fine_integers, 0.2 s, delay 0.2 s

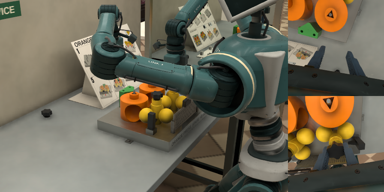R 309 -30 151, -2 0 -100, 9 -100 0, 36. L 483 139 210, 0 0 -100, -4 100 0, 54. Base. Camera -236 1103 644, 47 -79 -40, -86 -52 1
30864,-3030,15053,31377,1377,-337,3570,48325,13858,20957,-681,31367,9,5402,0,0,0

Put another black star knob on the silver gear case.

30888,-2575,15237,29006,-11904,-187,3218,48320,13948,20929,-681,31367,-8,5402,-3,0,1
